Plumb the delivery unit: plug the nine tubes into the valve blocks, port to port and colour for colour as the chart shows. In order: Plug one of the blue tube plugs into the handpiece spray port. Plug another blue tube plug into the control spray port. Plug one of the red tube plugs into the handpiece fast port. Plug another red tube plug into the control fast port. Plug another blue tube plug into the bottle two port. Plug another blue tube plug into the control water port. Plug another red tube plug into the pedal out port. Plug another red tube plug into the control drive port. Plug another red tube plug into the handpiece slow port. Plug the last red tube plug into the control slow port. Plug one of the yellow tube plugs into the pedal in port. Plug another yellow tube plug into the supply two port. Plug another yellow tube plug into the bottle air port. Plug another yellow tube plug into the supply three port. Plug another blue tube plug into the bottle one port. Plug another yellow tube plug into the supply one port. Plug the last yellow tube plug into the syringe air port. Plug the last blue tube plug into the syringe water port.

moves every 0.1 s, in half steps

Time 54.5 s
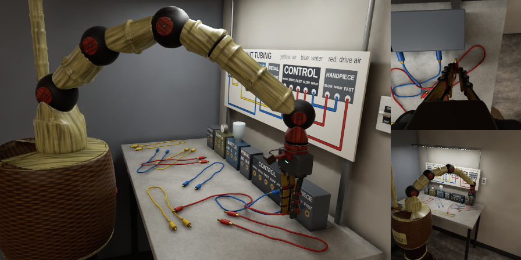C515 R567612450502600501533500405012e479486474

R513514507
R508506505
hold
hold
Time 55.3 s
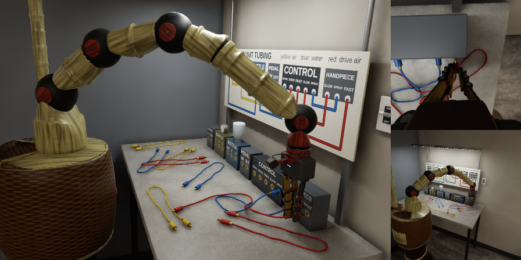C515 R570614451503600501533500406012e480489474

R506490506504498496500
R511488507
R513490507
R515494507500500498500
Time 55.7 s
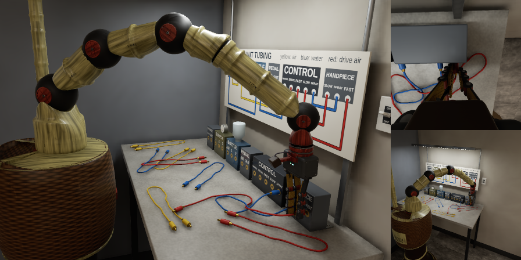C515 R572613453504600502533501406012e481490474

R515496507
R525496510
R533496512
R533496512
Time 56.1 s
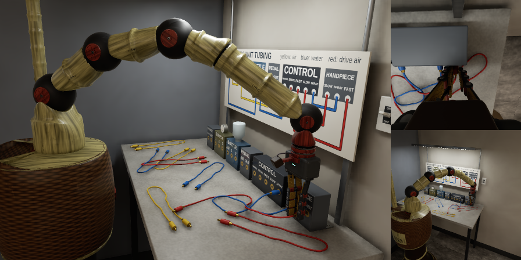C515 R573614453502600502533501406013e483494475

hold
R518486505
R508484503
R506484504
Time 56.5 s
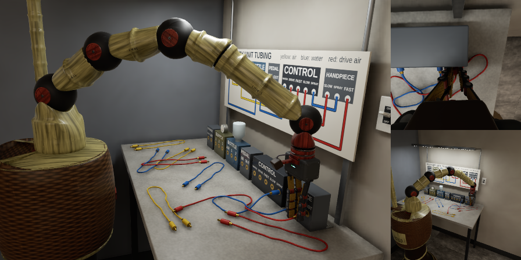C515 R573615453503600502533501406012e483493475

hold
hold
hold
R508484503
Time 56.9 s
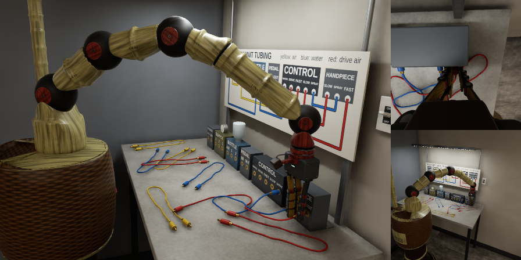C515 R573615453504600502533501406012e482492475

hold
hold
R502488500
R496488498
